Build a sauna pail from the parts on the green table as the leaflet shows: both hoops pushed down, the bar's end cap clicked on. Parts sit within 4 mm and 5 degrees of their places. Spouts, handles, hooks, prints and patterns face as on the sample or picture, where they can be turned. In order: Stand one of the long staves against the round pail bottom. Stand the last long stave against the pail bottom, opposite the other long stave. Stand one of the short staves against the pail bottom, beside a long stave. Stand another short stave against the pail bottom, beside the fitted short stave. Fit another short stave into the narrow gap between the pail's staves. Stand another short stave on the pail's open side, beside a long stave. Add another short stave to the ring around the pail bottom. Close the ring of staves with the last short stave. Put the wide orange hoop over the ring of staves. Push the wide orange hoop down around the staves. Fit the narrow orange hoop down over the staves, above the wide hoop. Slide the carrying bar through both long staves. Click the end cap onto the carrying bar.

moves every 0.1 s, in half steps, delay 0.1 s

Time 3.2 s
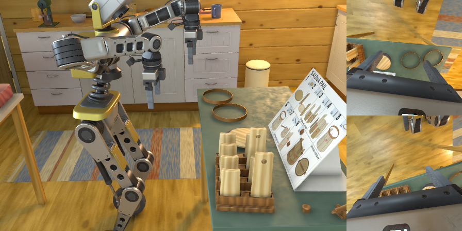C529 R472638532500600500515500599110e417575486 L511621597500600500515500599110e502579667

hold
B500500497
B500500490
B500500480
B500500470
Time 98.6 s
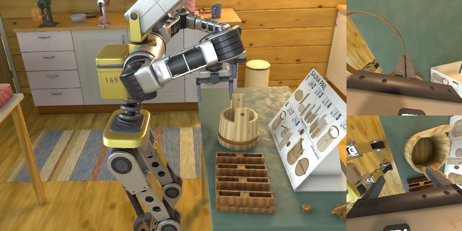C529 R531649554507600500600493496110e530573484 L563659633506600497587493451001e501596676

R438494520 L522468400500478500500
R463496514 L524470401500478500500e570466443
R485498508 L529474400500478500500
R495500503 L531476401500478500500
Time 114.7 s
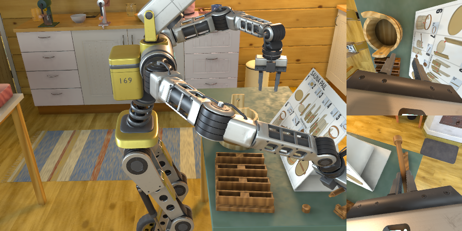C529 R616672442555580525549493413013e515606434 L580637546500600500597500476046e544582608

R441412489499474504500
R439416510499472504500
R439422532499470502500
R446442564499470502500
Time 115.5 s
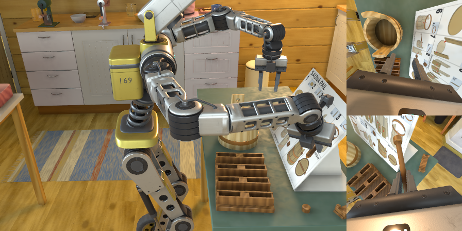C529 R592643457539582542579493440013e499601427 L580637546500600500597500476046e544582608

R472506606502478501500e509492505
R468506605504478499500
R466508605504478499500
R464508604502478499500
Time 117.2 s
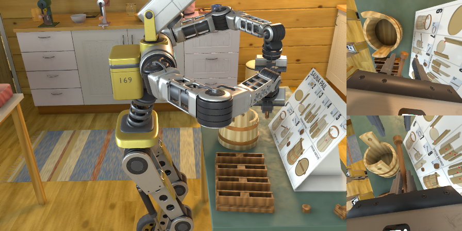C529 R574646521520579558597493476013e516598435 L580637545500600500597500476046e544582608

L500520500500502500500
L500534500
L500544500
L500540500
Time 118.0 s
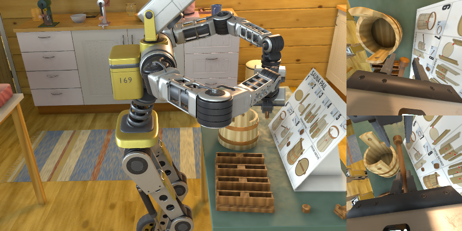C529 R574646521520579558597493476013e516598435 L580647545500600500597500476046e546587608

L500500500500500500460
L500500500500500500460
L500500500500500500462
hold
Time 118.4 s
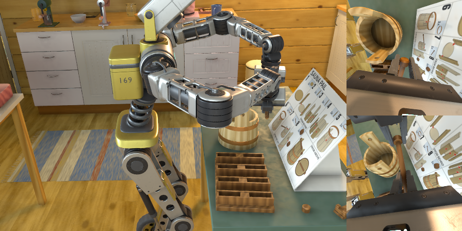C529 R574646521520579558597493476013e516598435 L580647545500600500597500476023e546587609

hold
hold
R500500500500500500533
hold
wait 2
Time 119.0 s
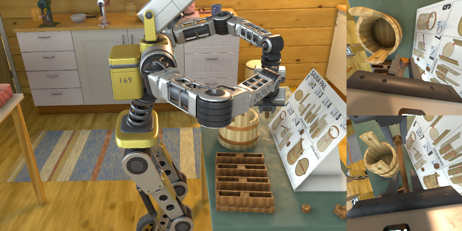C529 R574646521520579558597493476045e516598435 L580647545500600500597500476023e546587608

L501498502
R496496491 L504498514
R494492477 L506500529
R494488457 L503500555
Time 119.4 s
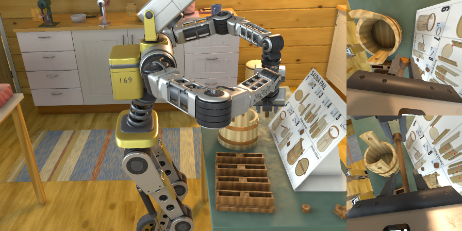C529 R574646520520579558597493476046e516598434 L581647547500600500597500475023e546586609

R496494441498498499500 L496500580500498500500
R506518429488494499500 L486500598500494500500
R518546424477488500500 L480502605500490500500
R526560418471484500500 L477502608500490500500
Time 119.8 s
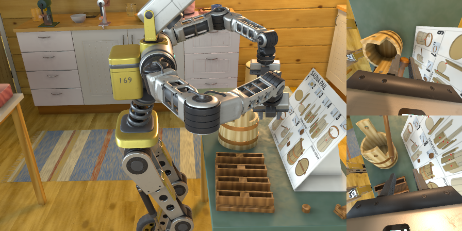C529 R574647507519582554597491479046e509599431 L579647565500600500598499478023e544585624

R526564416469484499500 L477502608500490500500
R526564416471484500500 L476500607499490502500
R526562416472484502500e516500509 L476500607499492502500
R526562416472484502500 L477500608502492501500
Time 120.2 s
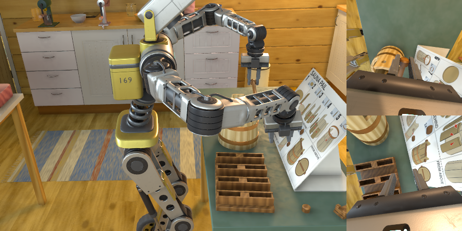C529 R580661489513592538599489494046e511601432 L574647588500600499599499486023e536585646

R526560416472484502500 L477500608502492501500
R524562415472484502500 L476500607499490502500
R526560416474484503500 L472506604499490502500
R526560416472482504500 L467524594500492500500e431516559
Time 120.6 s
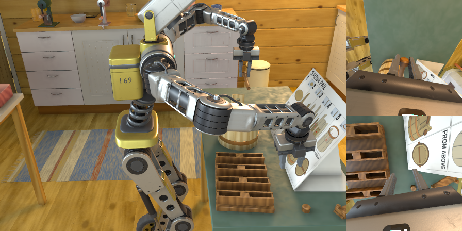C529 R584672473508597523599491506046e515602434 L570648608500600499600500491023e523587663

R524560415471482506500 L459542578500494500500
R522554423476484505500 L459556540
R521546433482488505500e535508524 L465560507
R518534453489494503500e526506520 L477544485
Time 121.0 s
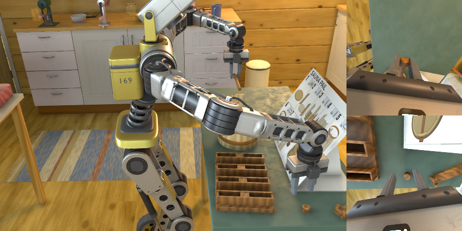C529 R589685456502600505598498520046e522605438 L562655624500600498600500496023e510592674

R512520472 L489520480
R504510487 L496506484
hold
hold
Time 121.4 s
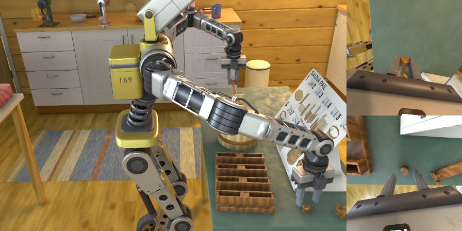C529 R592690449500600500597500523046e526607441 L559662620500600499600500496023e511593673

hold
R502514501
R502528501
R500534500
R500530500
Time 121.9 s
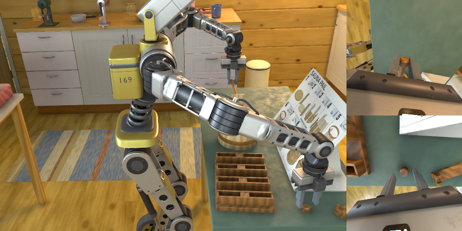C529 R592692449500600500597500522046e527608442 L559661620500600499600500496023e511593673

R499518502
R501506502500498500460
R500500500500498500460
R498500499500500500463
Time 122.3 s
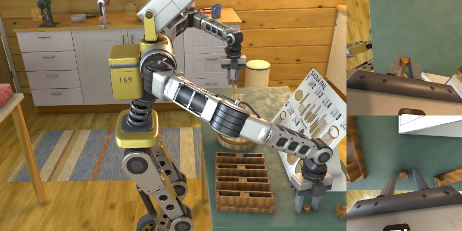C529 R592697449500600500597500523037e528610443 L559661620500600499600500496023e511593673

hold
R501498498
R501488498
R500474500502500501500
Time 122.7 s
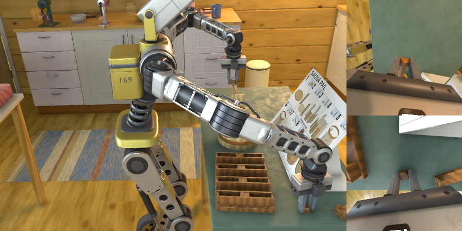C529 R592697449500600500597500523024e527610443 L559661620500600499600500496023e511593673

R501448504513502499500
R499426510523504498500
R491416523534506499500
R485418539541506501500
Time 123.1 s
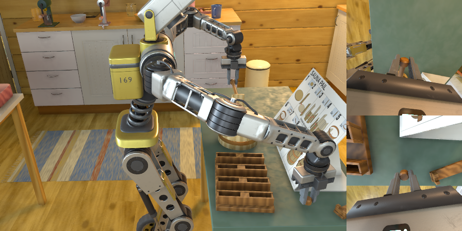C529 R592687450501600508598497521024e524607440 L559662620500600499600500496023e511593673

R478436554545506502500
R472458563545506502500
R465472573545508502500
R460474580545508502500
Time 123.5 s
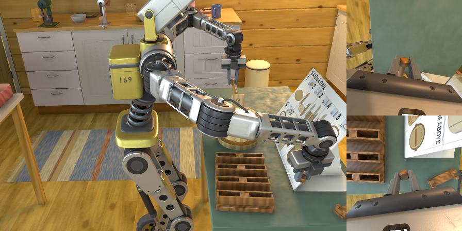C529 R588673460501592538599492515024e517605435 L559662620500600499600500496023e511593673

R456476587545506502500
R455476593547506503500
R452474594546506505500
R453472593546506505500
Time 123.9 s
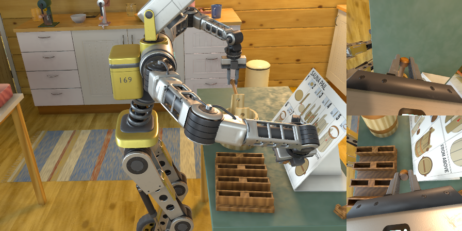C529 R579668478503575566599490507024e509607431 L559661620500600499600500496023e511593673

R453468591546504505500
R454468589546504505500
R454466587546504505500
R455464585546504505500e493502496
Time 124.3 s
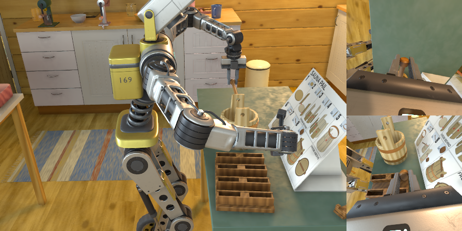C529 R569661498503549587600492500024e503609429 L559661620500600499600500496023e511593673

R457464579546502505500e498506499
R463464573546502507500
R468470560544500506500
R474476547538500505500
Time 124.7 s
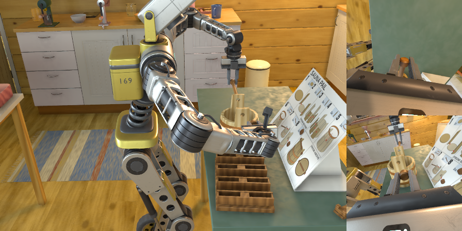C529 R560654515504518598600497496024e502611429 L559661620500600499600500496023e511594673

R480484532522500502500
R488490521508500502500
R493494510
R497498503500500500500
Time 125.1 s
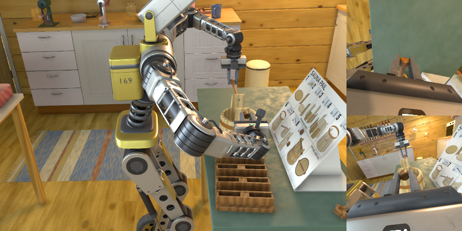C529 R556650522504500600600500496024e504614430 L559661620500600499600500496023e511594673

R500500500
hold
L501500498
L501500490
L499500481
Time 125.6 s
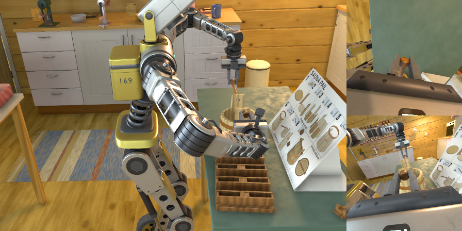C529 R555650523504500600600500496024e504614430 L559662620500600499600500496023e511594673

L499500475
L499500475502500501500
L500500477
L499500481500500500500
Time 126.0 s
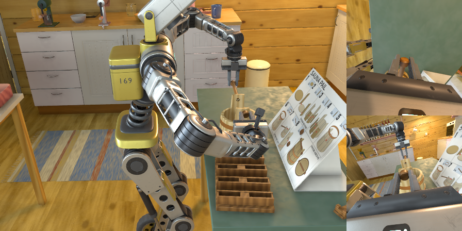C529 R555650523504500600600500496024e504614430 L559662616500600499600500496023e514593671

hold
hold
L500502500
hold
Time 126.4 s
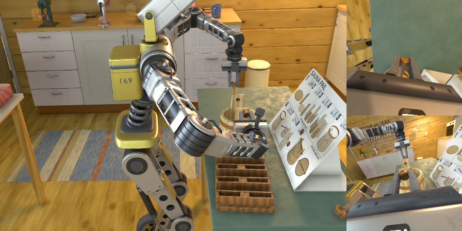C529 R555650523504500600600500496024e504614430 L559661613500600499600500496023e516593670

hold
hold
L501498490
L498498477
L498500458502500501500
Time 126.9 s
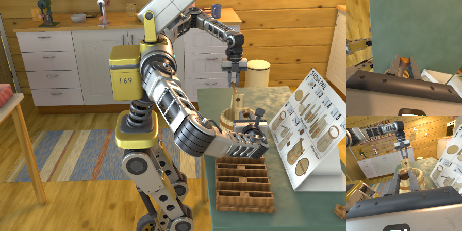C529 R555650523504500600600500496024e504614430 L559662613500600499600500496023e517593670

L498500443e538488467
L500500435e543486460
L500500434
L498500435
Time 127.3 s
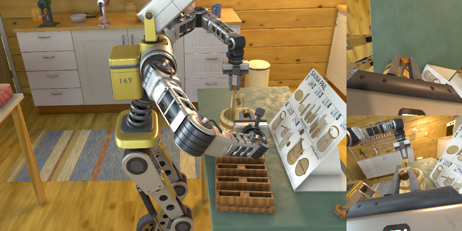C529 R555650523504500600600500496024e504614430 L559662604500600500600500496023e524591663

L498500435
L498500443
L499500454
L499500466
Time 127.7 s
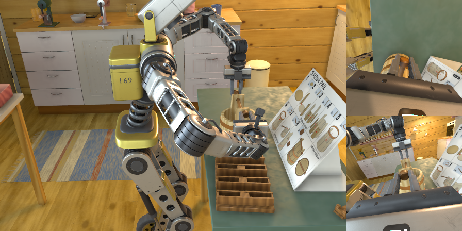C529 R555650523504500600600500496024e504614430 L558662588500600501600500496023e532590653

L498500477
L499500487
hold
hold
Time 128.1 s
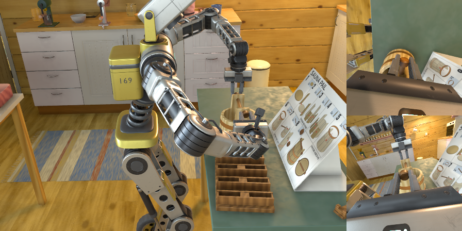C529 R555650523504500600600500496024e504614430 L558662583500600500600500496023e535590649

hold
R500508506 L499498496
R501518513 L501498490
R502530523 L501500484
R502538530498500499500 L499500481
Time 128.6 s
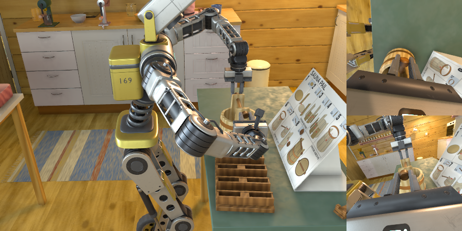C529 R555651524504500600600500496024e505615430 L558661582500600500600500496023e535590648

R501534527 L499500481
R501524519 L501500484
R502512509498500501500 L499502489
hold
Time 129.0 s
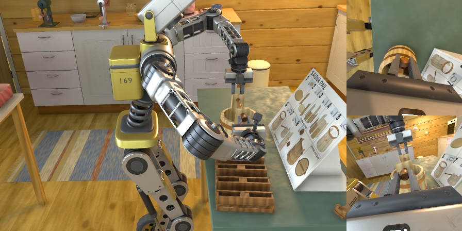C529 R556658530504501600600500496024e509619433 L558662578500600500600500496023e537590645

L500500500
hold
R499500502
R500500508
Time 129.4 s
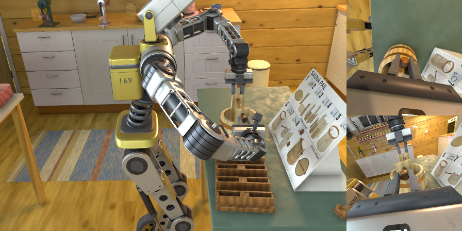C529 R556659530504502600600500496024e510619433 L558662578500600500600500496023e538590645

R501500513
R500500515
R499500516
R499500516
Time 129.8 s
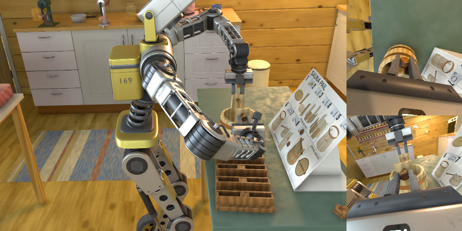C529 R556659533504501600600500496024e511620434 L558662578500600500600500496023e538590645

R501500513
R500500508
hold
R500500500
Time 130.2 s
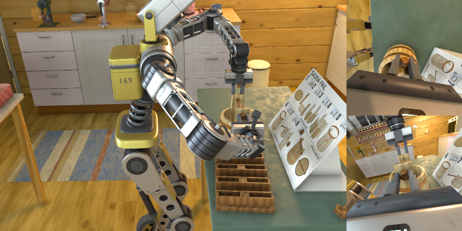C529 R556659535504502600600500496024e512621434 L558662578500600500600500496023e538590645

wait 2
R500500506 L499500496
R501500513 L500500494
R499500516 L499500489
R498500520 L499500487
